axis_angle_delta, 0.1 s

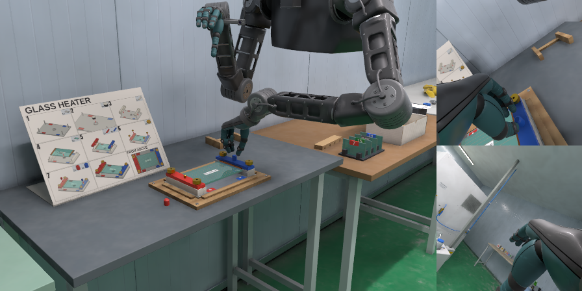R 420 42 449, 46 54 -70, 44 54 71, 96, tips 15 -12 123, 21 106 124, 4 106 125, -13 107 122. L 302 -16 88, 3 -11 -99, -25 96 -11, 17, tips 15 -31 125, 24 -63 126, 7 -63 125, -10 -40 65. Base. Camera 1048 1102 546, -50 -81 -31, -85 52 0

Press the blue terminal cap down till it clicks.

right position: 0.0 0.0 0.0
left position: 0.1 0.0 0.6; rotation: -0.94 -0.35 0.04 1.8; gripper: 1.7; thumb: 0.0 0.0 0.0; index: 0.0 0.0 0.0; middle: 0.0 0.1 0.0; ring: 0.0 0.0 0.0
base: 0.0 0.0 0.0
